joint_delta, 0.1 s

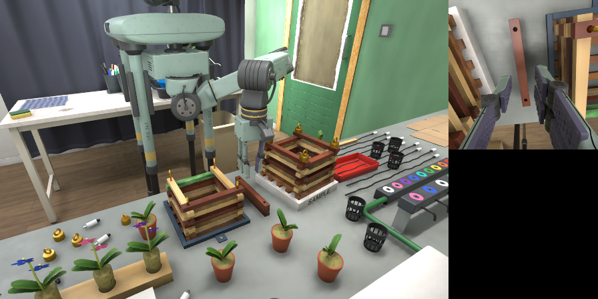R joints -71 111 76 120 65 91 -44, 616 39 114, 0 0 -100, -15 -99 0, 28. Torso joints 581. Base. Camera 1097 -297 471, -79 41 -46, 47 88 -1

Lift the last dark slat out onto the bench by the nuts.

R547504442447472568690500 B500500500
